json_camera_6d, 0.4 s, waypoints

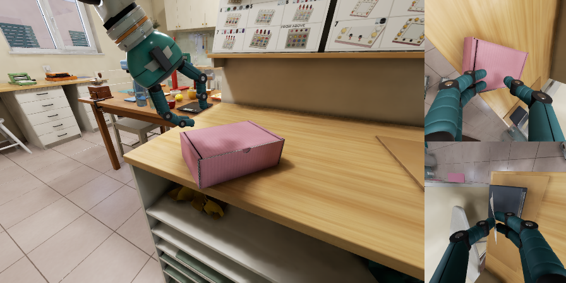R 451 -20 149, 49 85 19, -81 36 47, 0, tips 0 -8 145, 12 5 146, -12 6 146. L -38 -64 332, 47 58 66, 68 -72 14, 29, tips 0 24 146, 12 -23 147, -12 -23 147. Base. Head -13 28. Camera 1067, 0 -88 -47
{"right": {"position": [0.451, -0.020, 0.149], "rotation": [-0.332, 0.384, -0.862, -0.807, 0.358, 0.470], "gripper": 0.000, "thumb": [0.000, -0.008, 0.145], "index": [0.012, 0.005, 0.146], "middle": [-0.012, 0.006, 0.146]}, "left": {"position": [-0.038, -0.064, 0.332], "rotation": [-0.559, -0.386, 0.734, 0.681, -0.719, 0.141], "gripper": 0.029, "thumb": [0.000, 0.024, 0.146], "index": [0.012, -0.023, 0.147], "middle": [-0.012, -0.023, 0.147]}, "base": [0.000, 0.000, 0.000], "head": [-0.228, 0.488]}

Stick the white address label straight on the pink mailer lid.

{"right": {"position": [0.400, -0.052, 0.168], "rotation": [0.070, 0.191, -0.979, -0.931, 0.364, 0.005], "gripper": 0.000, "thumb": [0.000, 0.000, 0.142], "index": [0.012, -0.001, 0.143], "middle": [-0.012, 0.001, 0.144]}, "left": {"position": [-0.038, -0.064, 0.333], "rotation": [-0.559, -0.386, 0.734, 0.681, -0.719, 0.141], "gripper": 0.029, "thumb": [0.000, 0.024, 0.146], "index": [0.012, -0.023, 0.147], "middle": [-0.012, -0.023, 0.147]}, "base": [0.000, 0.000, 0.000], "head": [-0.227, 0.488]}
